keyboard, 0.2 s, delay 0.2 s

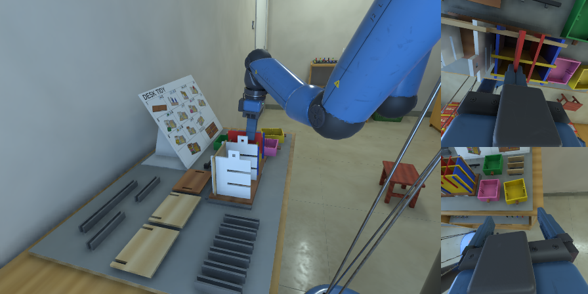R 385 267 990, -76 64 11, 13 -1 99, 94. L 87 301 740, -8 100 3, 30 0 95, 5. Base. Camera 1267, -1 42 91, 100 4 0

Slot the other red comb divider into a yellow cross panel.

L> f2 x5
